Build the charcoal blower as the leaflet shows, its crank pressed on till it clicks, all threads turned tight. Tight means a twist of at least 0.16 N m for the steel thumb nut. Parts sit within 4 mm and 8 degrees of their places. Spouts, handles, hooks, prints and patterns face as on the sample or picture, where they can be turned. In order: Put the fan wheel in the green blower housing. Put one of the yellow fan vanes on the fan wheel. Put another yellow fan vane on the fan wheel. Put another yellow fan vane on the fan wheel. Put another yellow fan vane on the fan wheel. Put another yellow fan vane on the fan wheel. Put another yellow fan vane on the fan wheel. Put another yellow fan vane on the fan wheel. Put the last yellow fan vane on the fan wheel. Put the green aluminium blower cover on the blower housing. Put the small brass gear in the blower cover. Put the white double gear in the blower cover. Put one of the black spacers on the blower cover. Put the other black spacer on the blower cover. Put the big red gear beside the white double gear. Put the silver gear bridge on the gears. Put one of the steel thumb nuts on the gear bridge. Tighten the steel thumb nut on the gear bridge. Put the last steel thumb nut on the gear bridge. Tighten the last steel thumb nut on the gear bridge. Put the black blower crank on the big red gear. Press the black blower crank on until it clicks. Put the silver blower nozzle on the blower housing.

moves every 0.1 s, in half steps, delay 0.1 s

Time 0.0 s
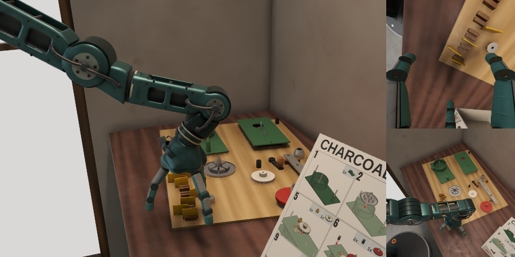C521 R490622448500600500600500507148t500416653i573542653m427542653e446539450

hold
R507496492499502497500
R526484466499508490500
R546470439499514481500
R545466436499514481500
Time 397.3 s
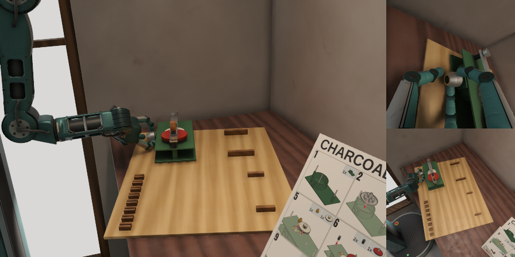C521 R454631573548554569588469463038t500475652i525514654m475515654e379590504

R501494508439500499500i499500500
R501494508439500499500i493496498
R502496509440500497500i491495497m504498499
R502498509440500497500
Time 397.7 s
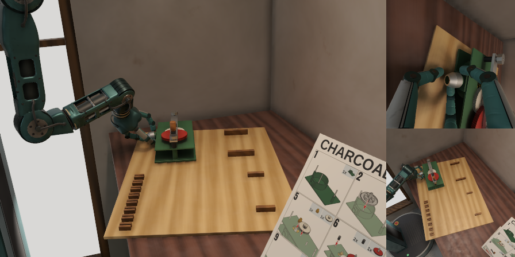C521 R454631573549578540587455480038t500475652i523513654m474515655e390591507

R501498506449500499500
R501498506465500500500
R500498502492500501500
R500500498518498501500
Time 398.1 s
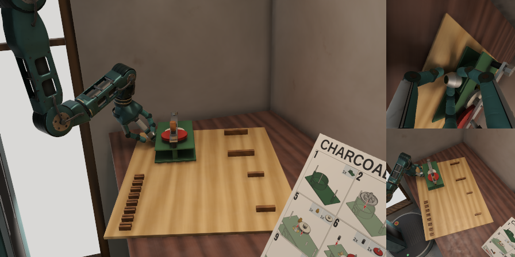C521 R454631573550585519587451491036t500475652i521512653m474515655e397591514

R499500496542498502500
R499500494557498502500m505497499
R499502494563498502500
R501504494563500502500
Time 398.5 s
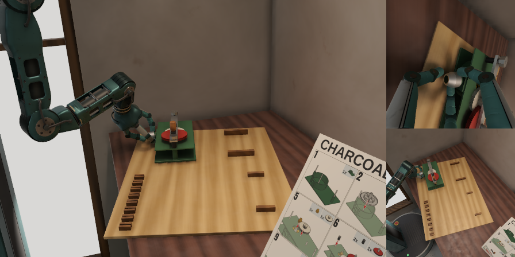C521 R454630573548573549588458476036t500475652i521512653m474515655e387591505

R501504496563500502500
R501504496561500501500
R500502498551500501500i499499499
R500502498535500500500i498499499
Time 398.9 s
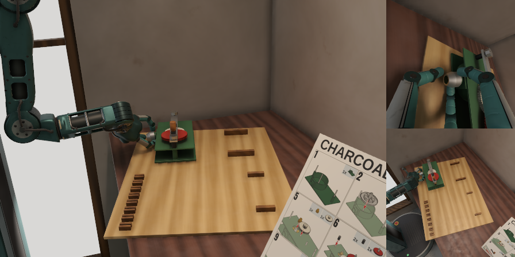C521 R454630572548548574588473461035t500475652i521512653m475514655e379590505

R502500500508500500500i497498499
R501500506482498499500i499499500
R500498510458498498500i500500501
R500496510443500500500i500500501m503498499
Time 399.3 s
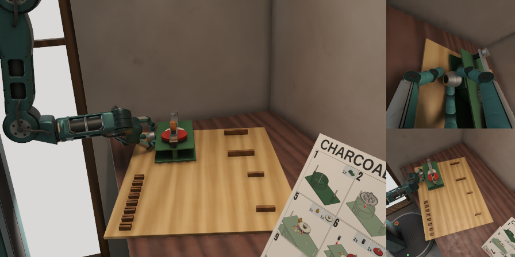C521 R454631573548554570588469464035t500475652i521512653m475514655e380590505

R500496508439500499500
R503496507438500496500
R503496507438500496500i499499499
R502496509439500499500i498499498
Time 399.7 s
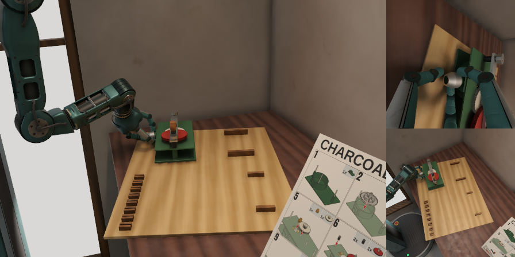C521 R455631573549575544587456478036t500475652i521512653m475515655e387591506

R503498507449500499500i497499497
R501500506465500500500m503498499
R502498502492500499500
R502498498518498499500i499499500
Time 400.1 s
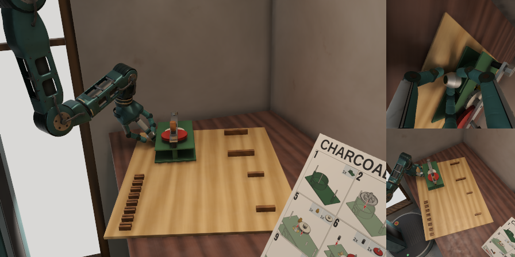C521 R455631573549585518587451492035t500475652i520511651m474515655e398591514

R503498494542498502500
R503500494557498502500
R501502494565498502500i500500501
R501504494565500502500i500500502
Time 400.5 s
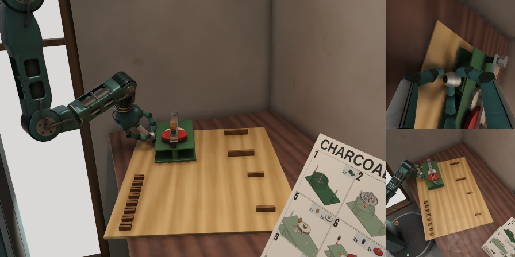C521 R455630573548576544588457478035t500475652i520512652m475514655e391591508

R503506496563500502500
R502504498561500501500i500500502
R502502498551500499500i498499500
R502502498539500499500i497499498
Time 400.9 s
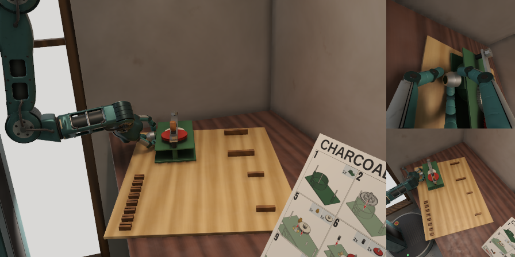C521 R455630572548548574588473461035t500475652i521512654m475514655e380590506

R502502500520500500500i497498497
Ri499499497
Ri499500497m501499499
Ri501500498
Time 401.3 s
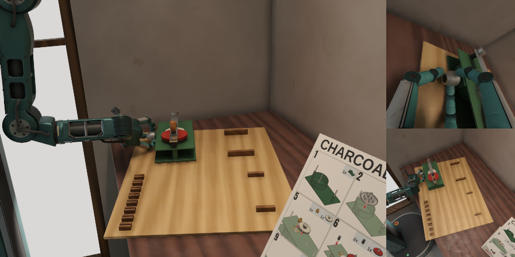C521 R455630572548541577587476458033t500475652i519511651m475514655e379590506

R501504504502498500500i501501500
Rt500499500i504502502m502499497
R502502502t500495500i507504502m499501497
R500500500m498501497
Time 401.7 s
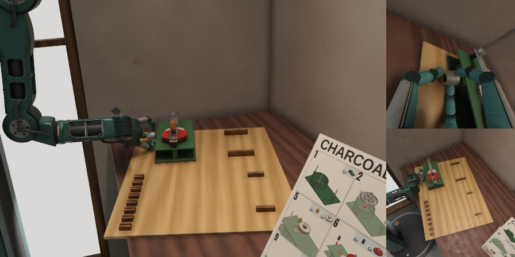C521 R455630572548541577587476458035t500474652i521512651m476514654e379590506

Ri504502501
Rm498501499
R498502500498500502500m497501500
R496504499494500501500
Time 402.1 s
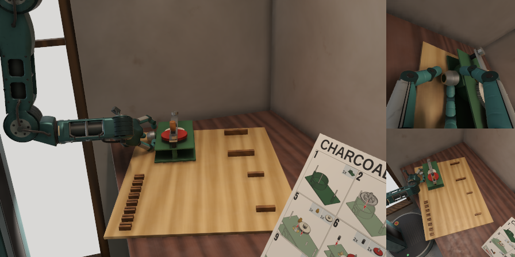C521 R455630572548541577588476458042t500470652i526515652m475514651e379590506

R493504503490498500500m497502501
R491506504484498499500
R489508504480500500500
R489508504478500500500m497502501
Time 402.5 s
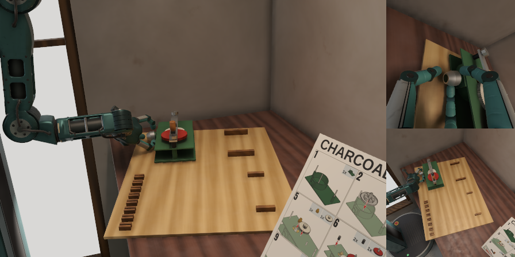C521 R454631572548549573588471462043t500470652i526515653m474515651e379590505

R491506504475500501500m497502502
R493504503471500501500
R495502503469500500500
R500502502469500500500
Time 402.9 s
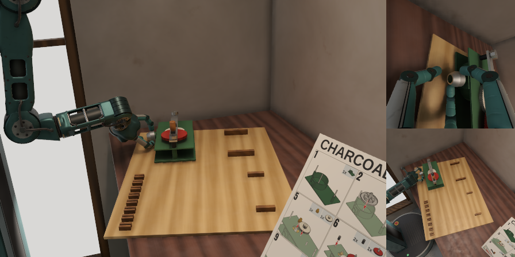C521 R452632573548562562588464468044t500470652i526515653m474515653e381590503

R500500502476500500500
R502498500484502499500
R500500500490502500500m501499500
Rm502499499
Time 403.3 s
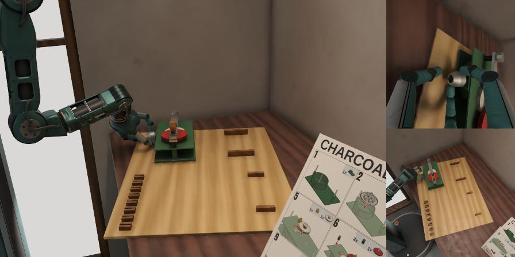C521 R452632573549570553587460473044t500471652i526515653m472516653e384590504

Rt500498501
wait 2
R502502500
R502504502500498500500
Rt500497501
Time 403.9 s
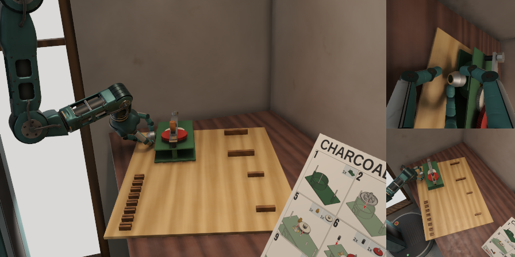C521 R452632573548570552587460473043t500471652i526515653m474515652e384590504

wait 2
Rt500504500i494497500m506497500
Rt500506501
Rt500509501
Rt500505501i493496499m504498500
